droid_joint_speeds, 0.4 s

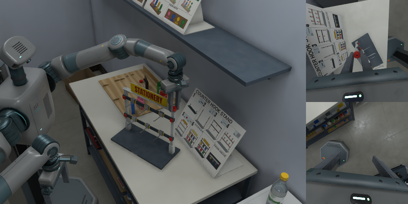R joints 102 83 -78 138 -70 105 -123, 354 -409 1014, 0 0 -100, 0 -100 0, 128. L joints 114 8 -112 49 -60 93 162, 758 95 1085, 0 0 -100, -81 -58 0, 26. Torso joints 635. Base. Camera 800 -1083 1999, -10 80 -60, 99 12 0

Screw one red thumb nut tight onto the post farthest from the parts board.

[0.00, 0.00, 0.00, 0.00, 0.00, 0.00, 0.00, 0.00, -0.01, 0.00, 0.03, -0.01, -0.03, 0.02, -0.28, 0.89, 0.000, 0.000, 0.000, 0.000]
